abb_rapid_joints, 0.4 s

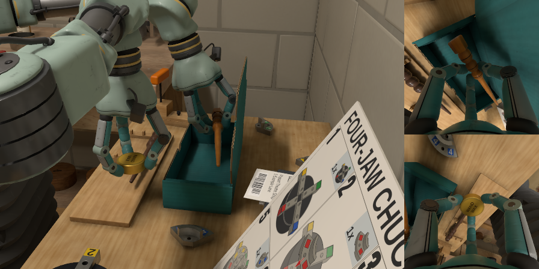R joints 94 33 -81 117 -127 122 53, 431 -121 94, 5 -1 -100, -98 18 -5, 40, tips 0 -27 146, 25 14 146, -25 14 146. L joints 95 20 -89 96 -136 103 42, 571 40 84, 34 -4 -94, 94 -4 34, 17, tips 0 21 146, 11 -9 143, -11 -10 144. Torso joints 256. Camera 519 -728 430, 3 90 -43, 100 -3 2
T_ROB_R: MoveAbsJ [93.9,32.8,-80.9,117.4,-127.3,122.3,53.2], vmax, fine, tool0;
T_ROB_R: g_MoveTo 40.3;
T_ROB_R: Set_thumb [0.0,-27.4,146.1];
T_ROB_R: Set_index [25.0,14.1,146.1];
T_ROB_R: Set_middle [-24.9,13.6,146.0];
T_ROB_L: MoveAbsJ [95.4,19.9,-89.0,96.3,-136.0,103.1,42.1], vmax, fine, tool0;
T_ROB_L: g_MoveTo 17.3;
T_ROB_L: Set_thumb [0.0,20.7,146.4];
T_ROB_L: Set_index [10.8,-9.3,143.3];
T_ROB_L: Set_middle [-11.4,-9.7,143.7];
Set_torso [256.1];

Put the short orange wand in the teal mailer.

T_ROB_R: MoveAbsJ [94.0,32.9,-80.9,117.4,-127.2,122.4,53.1], vmax, fine, tool0;
T_ROB_R: g_MoveTo 25.7;
T_ROB_R: Set_thumb [0.0,-19.4,143.4];
T_ROB_R: Set_index [13.3,7.2,141.5];
T_ROB_R: Set_middle [-12.9,7.2,141.5];
T_ROB_L: MoveAbsJ [90.3,17.8,-91.7,94.7,-140.8,100.7,47.4], vmax, fine, tool0;
T_ROB_L: g_MoveTo 2.5;
T_ROB_L: Set_thumb [0.0,10.8,142.4];
T_ROB_L: Set_index [8.0,-3.5,140.7];
T_ROB_L: Set_middle [-7.6,-3.8,140.7];
